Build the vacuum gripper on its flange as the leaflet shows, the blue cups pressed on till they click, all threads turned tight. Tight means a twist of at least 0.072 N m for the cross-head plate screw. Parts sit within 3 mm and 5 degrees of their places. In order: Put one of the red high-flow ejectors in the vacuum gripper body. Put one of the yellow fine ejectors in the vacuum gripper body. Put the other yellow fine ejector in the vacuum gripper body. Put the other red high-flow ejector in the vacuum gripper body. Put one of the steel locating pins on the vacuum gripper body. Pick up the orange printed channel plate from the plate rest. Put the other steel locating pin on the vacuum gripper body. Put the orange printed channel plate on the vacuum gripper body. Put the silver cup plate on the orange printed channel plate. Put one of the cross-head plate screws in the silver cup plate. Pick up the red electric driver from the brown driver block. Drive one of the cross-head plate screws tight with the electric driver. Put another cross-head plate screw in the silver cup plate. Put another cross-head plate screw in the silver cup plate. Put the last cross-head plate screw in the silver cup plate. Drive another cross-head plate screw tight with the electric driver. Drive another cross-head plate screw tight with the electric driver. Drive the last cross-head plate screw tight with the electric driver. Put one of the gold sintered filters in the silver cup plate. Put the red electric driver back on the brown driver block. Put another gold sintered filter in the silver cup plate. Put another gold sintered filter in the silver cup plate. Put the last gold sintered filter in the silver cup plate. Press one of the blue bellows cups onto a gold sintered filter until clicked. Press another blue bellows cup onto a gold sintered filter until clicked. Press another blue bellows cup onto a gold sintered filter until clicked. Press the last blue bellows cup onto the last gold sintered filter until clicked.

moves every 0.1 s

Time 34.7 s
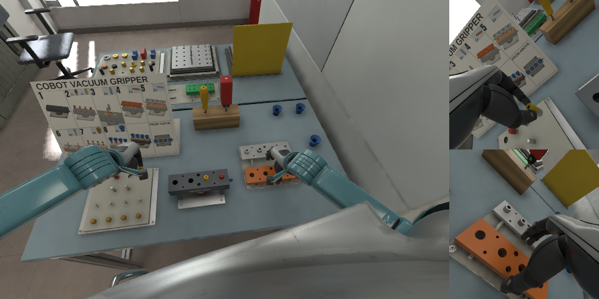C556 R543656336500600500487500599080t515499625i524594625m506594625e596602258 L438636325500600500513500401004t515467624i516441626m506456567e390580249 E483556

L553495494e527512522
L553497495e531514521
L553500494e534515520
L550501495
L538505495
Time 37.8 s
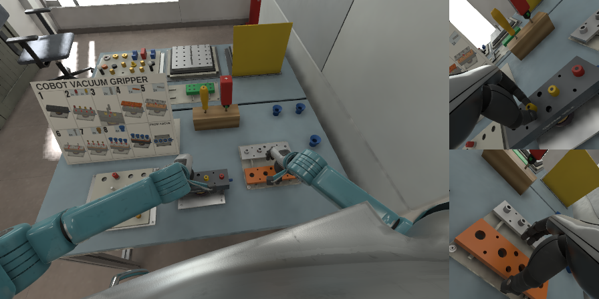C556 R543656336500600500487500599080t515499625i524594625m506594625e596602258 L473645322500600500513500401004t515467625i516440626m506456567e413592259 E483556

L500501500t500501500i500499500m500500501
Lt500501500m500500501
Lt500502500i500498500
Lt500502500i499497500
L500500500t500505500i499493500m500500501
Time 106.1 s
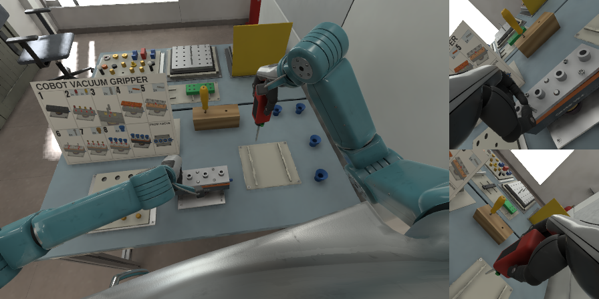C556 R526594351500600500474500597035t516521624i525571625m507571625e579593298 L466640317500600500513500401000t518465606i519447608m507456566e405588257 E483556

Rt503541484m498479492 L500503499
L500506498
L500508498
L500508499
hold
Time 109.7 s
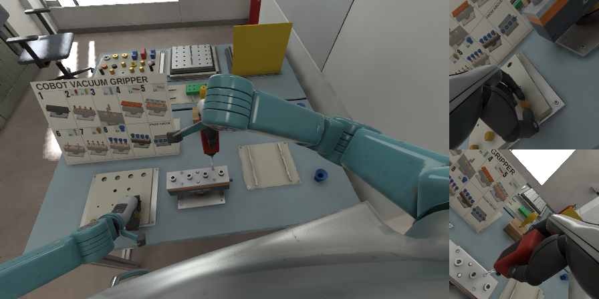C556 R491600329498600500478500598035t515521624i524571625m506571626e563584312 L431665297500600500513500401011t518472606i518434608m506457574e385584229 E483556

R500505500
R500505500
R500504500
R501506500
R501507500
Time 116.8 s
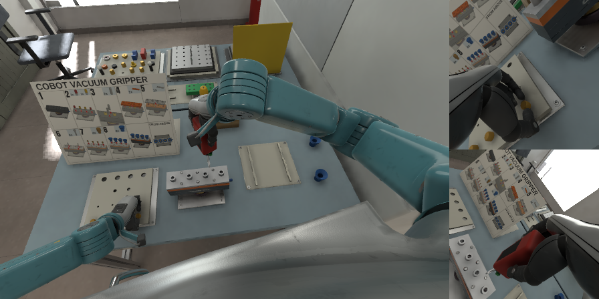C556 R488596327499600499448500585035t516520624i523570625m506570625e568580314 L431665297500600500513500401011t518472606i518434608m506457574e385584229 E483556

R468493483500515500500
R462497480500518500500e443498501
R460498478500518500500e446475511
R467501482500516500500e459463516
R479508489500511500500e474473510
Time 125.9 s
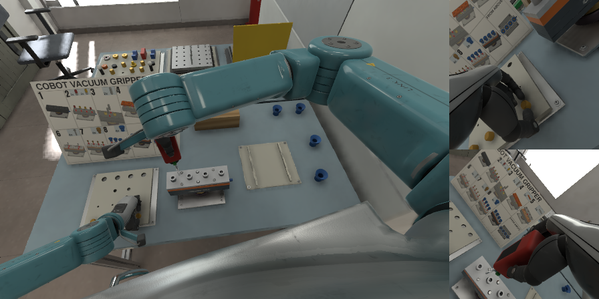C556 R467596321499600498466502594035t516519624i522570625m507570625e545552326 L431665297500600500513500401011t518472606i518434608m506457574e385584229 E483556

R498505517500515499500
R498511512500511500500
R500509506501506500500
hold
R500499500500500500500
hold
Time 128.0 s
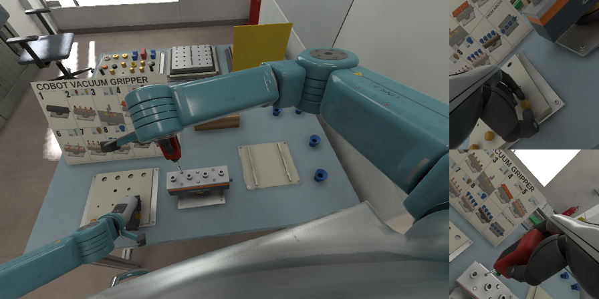C556 R466602326499600499479500598035t517520624i522570625m507570625e542556325 L431665297500600500513500401011t518472606i518434608m506457574e385584229 E483556

R501506499
hold
hold
R501506500
hold
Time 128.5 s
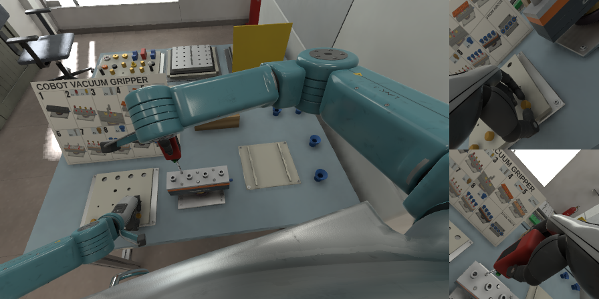C556 R466602326499600499479500598035t517520624i522570625m507570625e542556325 L431665297500600500513500401011t518472606i518434608m506457574e385584229 E483556

hold
hold
hold
hold
hold
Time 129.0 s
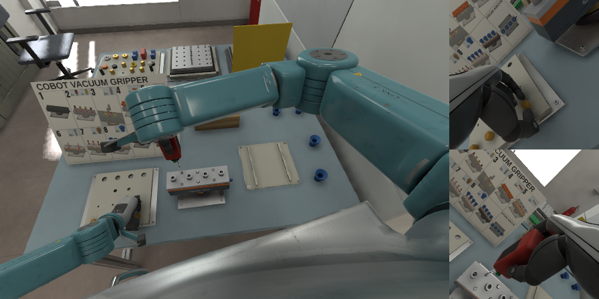C556 R466602326499600499479501598035t517520624i522570625m507570625e542556325 L431665297500600500513500401011t518472606i518434608m506457574e385584229 E483556

R501506499
hold
hold
R501506500
hold
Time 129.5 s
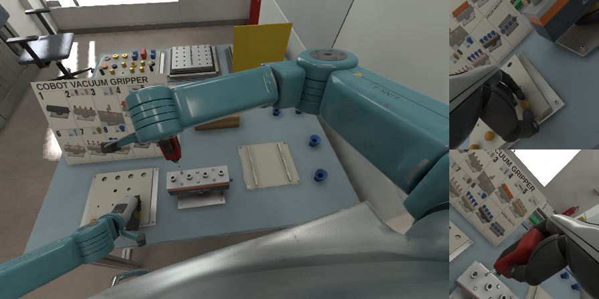C556 R466602326499600499479500598035t517520624i522570625m507570625e542556325 L431665297500600500513500401011t518472606i518434608m506457574e385584229 E483556

hold
hold
hold
hold
hold
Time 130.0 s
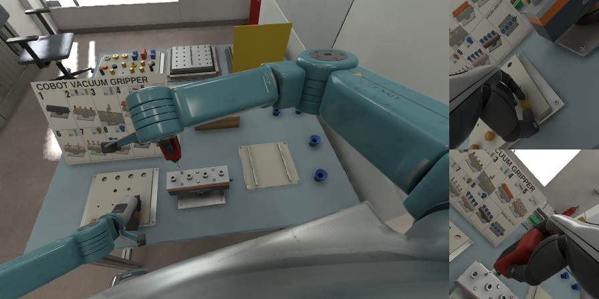C556 R466603326499600499479501598035t517520624i522570625m507570625e542556325 L431665297500600500513500401011t518472606i518434608m506457574e385584229 E483556

hold
hold
R501506499
hold
hold
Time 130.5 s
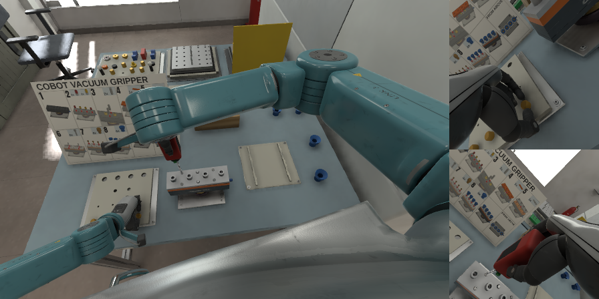C556 R466603326499600499479500598035t517520624i522570625m507570625e542556325 L431665297500600500513500401011t518472606i518434608m506457574e385584229 E483556

hold
hold
R501505500
hold
hold
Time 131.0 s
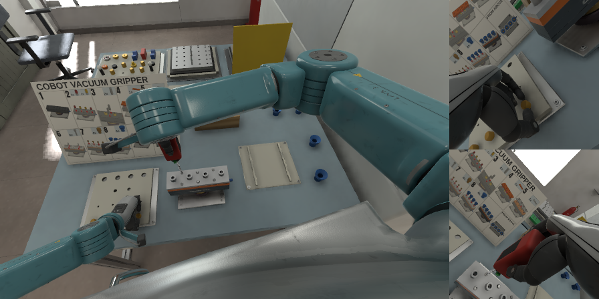C556 R466603326499600499479500598035t517520624i522570625m507570625e542557325 L431665297500600500513500401011t518472606i518434608m506457574e385584229 E483556

hold
hold
hold
R501505500
hold
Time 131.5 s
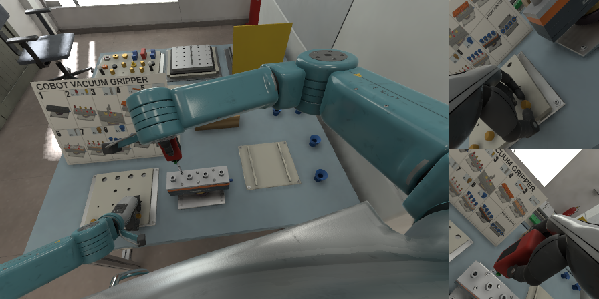C556 R466603326499600499479501598035t516520624i523570625m507570625e542557325 L431665297500600500513500401011t518472606i518434608m506457574e385584229 E483556

hold
hold
Rt508542484i499480494m498479491
hold
R502505500t515541484m497476490
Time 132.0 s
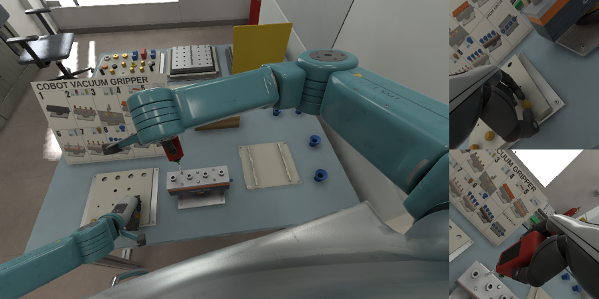C556 R466603326499600499477500597035t507521623i525568625m508573625e542557325 L431665297500600500513500401011t518472606i518434608m506457574e385584229 E483556

R502505500
Rt521542484m497475490
Rt523542483
hold
Rt524542483
R502505500499502499500t525543482i496482494
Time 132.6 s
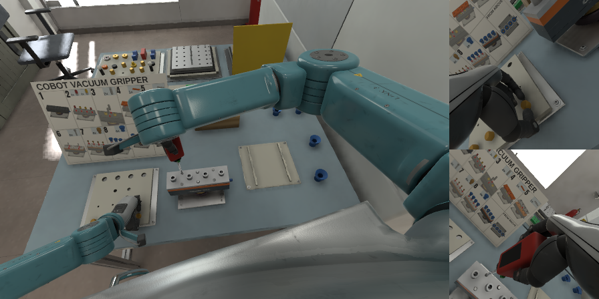C556 R466603326499600500476500597034t506521623i525567625m508573625e542557325 L431665297500600500513500401011t518472606i518434608m506457574e385584229 E483556

R502501500499498499500
R502497500499493499500
R501495500500489500500
R500494500500487500500
R500492500500486500500e511491504
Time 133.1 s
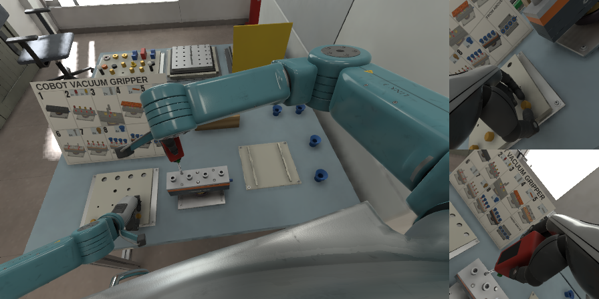C556 R467603326500600499458501591036t513520624i524569625m507571625e547555325 L431665297500600500513500401011t518472606i518434608m506457574e385584229 E483556

R499490499500487500500t518544481i496479493m498477490e510490504
R499488499500491501500e505491502
R499486499500496501500t502542483i498479493m500480491
hold
hold
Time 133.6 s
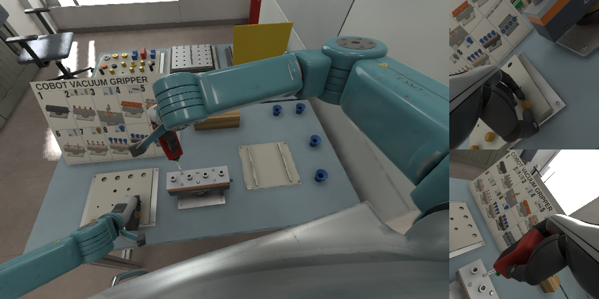C556 R466599326499600500444499583035t518519624i523570625m506570625e551552327 L431665297500600500513500401011t518472606i518434608m506457574e385584229 E483556

hold
hold
hold
hold
hold
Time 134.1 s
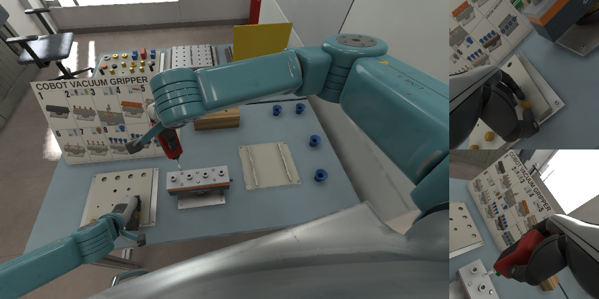C556 R466599326499600499445501584035t517519624i524570625m506570625e551552327 L431665297500600500513500401011t518472606i518434608m506457574e385584229 E483556

R500500500t504542483
hold
hold
hold
R509492498500503500500
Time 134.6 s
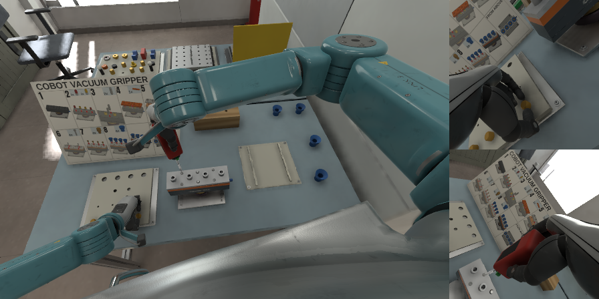C556 R467599326500600499446501584035t517519624i524570625m506570625e551552327 L431665297500600500513500401011t518472606i518434608m506457574e385584229 E483556

R519486495500507500500
R531488493500512500500t505542483
R540495491500516500500
R544499490500518499500e521502500
R542500490500517499500e520502499
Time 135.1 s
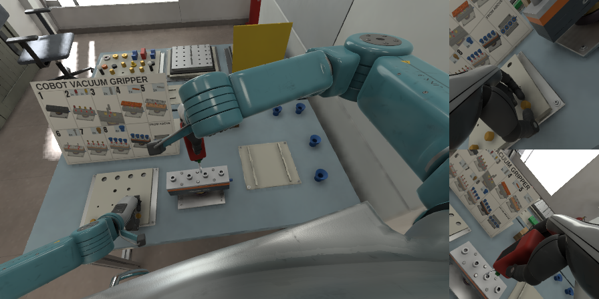C556 R485595321499600499469500595035t518519624i524570625m506570625e560551327 L431665297500600500513500401011t518472606i518434608m506457574e385584229 E483556

R531506492500513499500e515505498
R518511495499508499500e509507498
R508509498
hold
hold
hold
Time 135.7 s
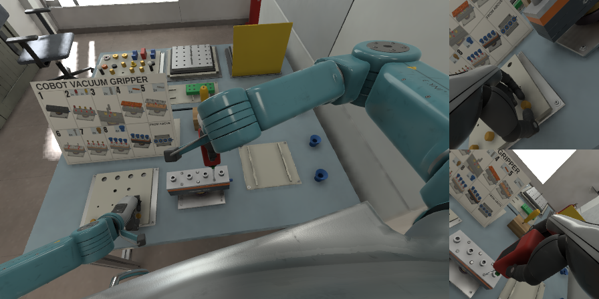C556 R492599320500600499478501598035t518519624i524570625m506570625e565554326 L431665297500600500513500401011t518472606i518434608m506457574e385584229 E483556

hold
hold
R499498501
hold
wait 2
R502503500500501501500
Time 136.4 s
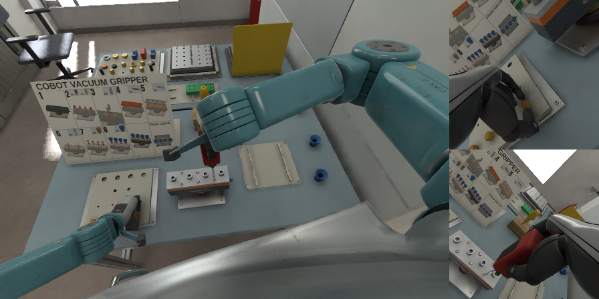C556 R492599320499600499478501598035t518519624i524570625m506570625e564554326 L431665297500600500513500401011t518472606i518434608m506457574e385584229 E483556

R503506500500501502500
R502506500t505543483
R501505500
R500505499
R500505500
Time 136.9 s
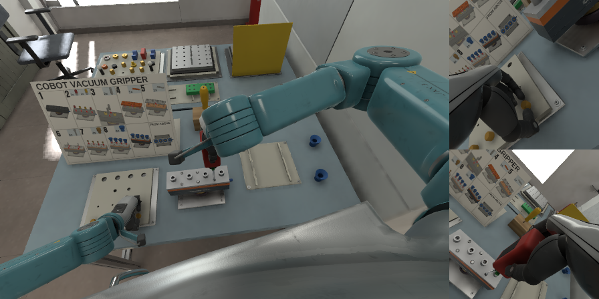C556 R493602320498600499479501598035t520519624i524570625m506569625e566556326 L431665297500600500513500401011t518472606i518434608m506457574e385584229 E483556

R500506500
R501507500
hold
hold
hold
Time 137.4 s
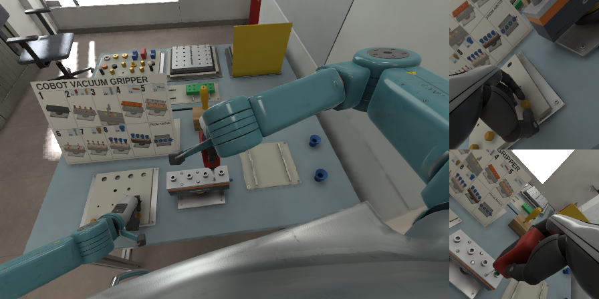C556 R493602320497600499479501598035t521520624i524570625m506569624e566556326 L431665297500600500513500401011t518472606i518434608m506457574e385584229 E483556

hold
Rt501542483m499482493
hold
hold
hold
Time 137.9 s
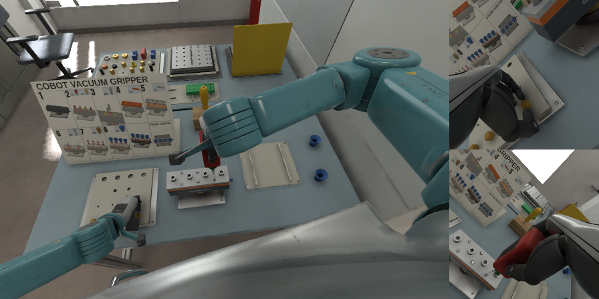C556 R493602320497600499479501598035t520520624i524570625m506569625e566556326 L431665297500600500513500401011t518472606i518434608m506457574e385584229 E483556

hold
R500506499
hold
hold
hold
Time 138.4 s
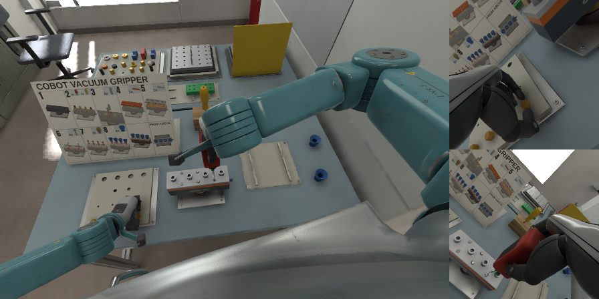C556 R492602320497600499479500598035t520520624i524570625m506569625e566556326 L431665297500600500513500401011t518472606i518434608m506457574e385584229 E483556

hold
hold
R501506500
hold
hold
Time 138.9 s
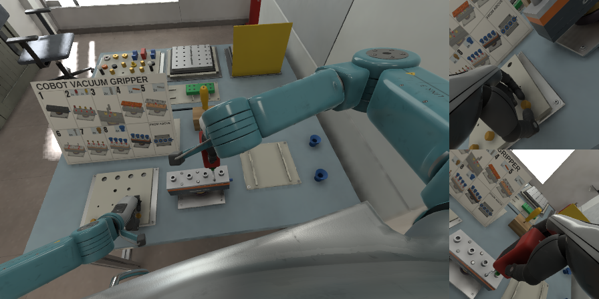C556 R493602320497600499479500598035t520520624i524570625m506569625e566557326 L431665297500600500513500401011t518472606i518434608m506457574e385584229 E483556

hold
Rt500542484
hold
hold
hold
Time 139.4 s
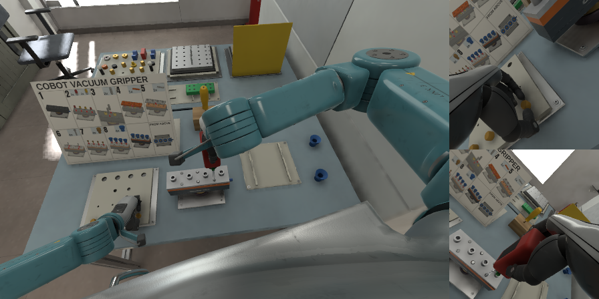C556 R493603320497600499479501598035t518520624i524570625m506570625e566557326 L431665297500600500513500401011t518472606i518434608m506457574e385584229 E483556

hold
hold
hold
R501505499
hold
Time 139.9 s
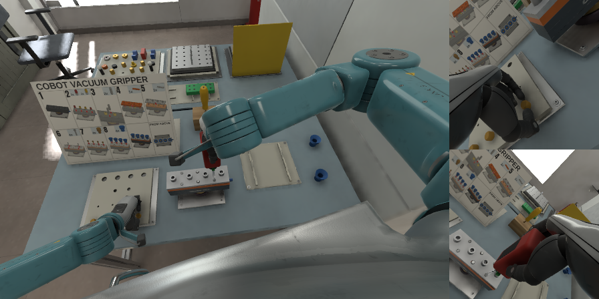C556 R493603320497600499479501598035t518520624i524570625m506570625e566557326 L431665297500600500513500401011t518472606i518434608m506457574e385584229 E483556

hold
R501505500
hold
hold
hold
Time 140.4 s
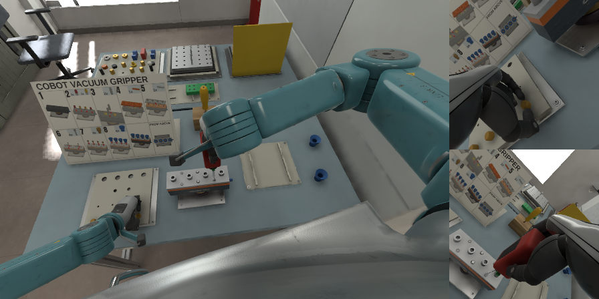C556 R493603320497600499479501598035t518520624i524570625m506570625e566557326 L431665297500600500513500401011t518472606i518434608m506457574e385584229 E483556

hold
R501505499
hold
Rt505542484m499480492
R501506500
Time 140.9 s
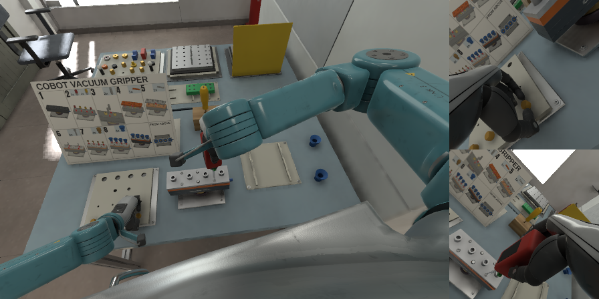C556 R493603320497600499478500598035t514520624i524570625m506571625e567557326 L431665297500600500513500401011t518472606i518434608m506457574e385584229 E483556

hold
Rt510542483m499478491
hold
Rt516542483i497481494
Rt520543483i497483494m498476490
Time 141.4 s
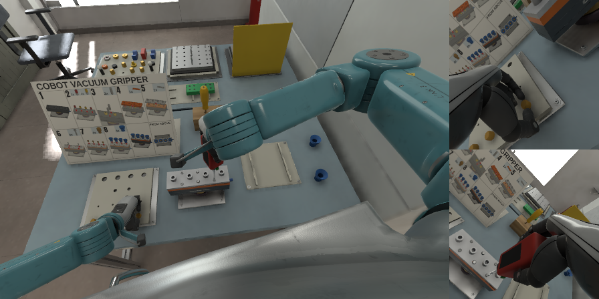C556 R492603320497600499477500597034t505520623i525566624m508572625e567557326 L431665297500600500513500401011t518472606i518434608m506457574e385584229 E483556

Rt523543483
Rt524544482
hold
Rt525544481i496483494
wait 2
R501502500499498500500
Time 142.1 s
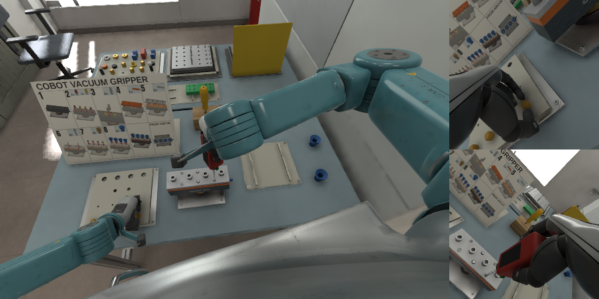C556 R492603320497600499476500597035t507520623i524567624m509572625e567557326 L431665297500600500513500401011t518472606i518434608m506457574e385584229 E483556

R501498500499493500500m496475489
R501496500500490500500
R500494501500488500500
R500492501500488500500t520544481i497480493m498476490e512488500
R499490500500489500500
